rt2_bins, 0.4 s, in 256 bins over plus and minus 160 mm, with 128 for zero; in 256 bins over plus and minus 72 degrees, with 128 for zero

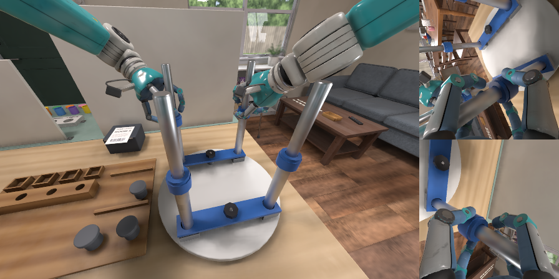R 540 -161 1012, 70 29 -66, 70 -48 53, 37, tips 0 -36 123, 15 0 117, 0 15 117, -36 0 123. L 503 27 1011, -42 -63 -66, -33 78 -53, 36, tips 0 34 123, 15 0 117, 0 -15 118, -38 0 123. Base. Head -8 36. Camera 163 -12 1171, 80 -11 -59, -14 -99 0

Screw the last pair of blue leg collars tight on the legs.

0 126 131 128 128 128 165 124 128 126 128 143 128 132 128 144 132 127 128 128 132 125 129 127 128 169 130 128 131 128 144 128 133 128 113 132 128 128 128 128 128 128 128 128
